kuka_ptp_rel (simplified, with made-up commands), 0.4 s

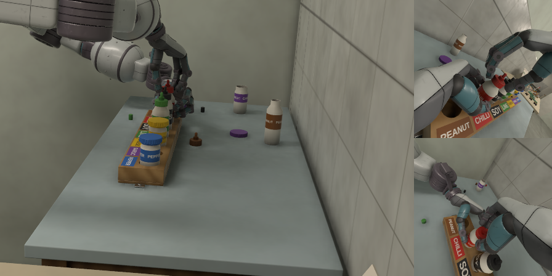R joints 113 2 -95 98 58 -63 53, 590 350 152, 0 -2 -100, 63 78 -2, 43, tips 21 26 153, 34 89 154, 9 89 155. L joints 18 67 -11 100 148 -43 -16, 591 357 79, -10 -95 -31, -99 11 0, 41, tips 22 -27 153, 34 -88 154, 9 -89 154. Torso joints 456. Base. Camera 1040 -1432 554, -17 94 -29, 98 20 7

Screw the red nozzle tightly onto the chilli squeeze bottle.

R: PTP_REL {A1 -1.87, A2 1.10, A3 2.40, A4 -6.71, A5 23.22, A6 8.49, A7 -44.77}
R: GRIP(42.9)
L: PTP_REL {A1 -0.04, A2 0.04, A3 0.04, A4 0.06, A5 0.02, A6 0.04, A7 0.01}
L: GRIP(26.4)
